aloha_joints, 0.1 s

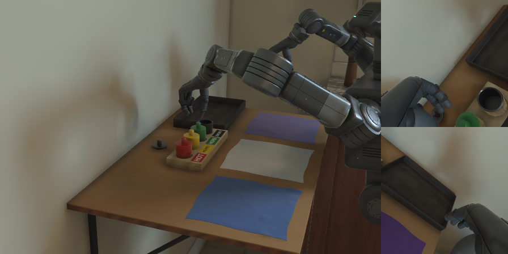R joints 117 56 -75 117 -94 89 -131, 453 -196 1084, 0 0 -100, 97 22 0, 96, tips 15 -12 123, 21 106 124, 4 106 125, -13 107 122, -28 104 102. L joints -36 134 50 102 94 -53 46, 555 229 1023, 0 0 -100, -99 12 0, 32, tips 15 -23 124, 24 -70 126, 6 -71 126, -10 -40 66, -22 -39 59. Torso joints 212. Base. Camera -210 1457 1531, 50 -79 -36, -84 -54 1
[-0.629, 2.343, 0.870, 1.775, 1.638, -0.927, 0.799, 0.34, 0.015, -0.023, 0.124, 0.024, -0.070, 0.126, 0.006, -0.071, 0.126, -0.010, -0.040, 0.066, -0.022, -0.039, 0.059, 2.036, 0.975, -1.304, 2.041, -1.637, 1.548, -2.280, 1.00, 0.015, -0.012, 0.123, 0.021, 0.106, 0.124, 0.004, 0.106, 0.125, -0.013, 0.107, 0.122, -0.028, 0.104, 0.102, 0.212, 0.000, 0.000, 0.000]

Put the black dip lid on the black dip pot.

[-0.696, 2.359, 0.889, 1.593, 1.717, -0.918, 0.621, 0.33, 0.015, -0.023, 0.124, 0.024, -0.070, 0.126, 0.006, -0.071, 0.126, -0.010, -0.040, 0.066, -0.021, -0.039, 0.059, 2.036, 0.974, -1.304, 2.039, -1.638, 1.547, -2.281, 1.00, 0.015, -0.012, 0.123, 0.021, 0.106, 0.124, 0.004, 0.106, 0.125, -0.013, 0.107, 0.122, -0.028, 0.104, 0.102, 0.211, 0.000, 0.000, 0.000]
